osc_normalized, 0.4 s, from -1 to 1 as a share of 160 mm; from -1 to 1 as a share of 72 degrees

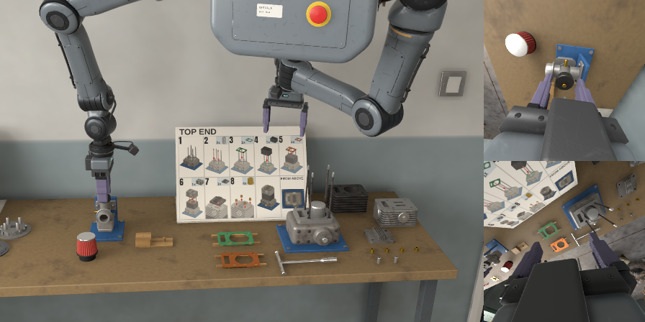R 386 65 332, 0 0 -100, 0 -100 0, 94. L 206 549 142, 0 0 -100, 96 28 0, 48. Base. Camera -1300 -181 927, 90 20 -38, 23 -97 3

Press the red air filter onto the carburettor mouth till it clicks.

[0.000, 0.000, 0.000, 0.000, 0.000, 0.000, -1.00, -0.367, -0.026, 0.155, 0.106, 0.032, 0.000, -0.70, 0.000, 0.000, 0.000]
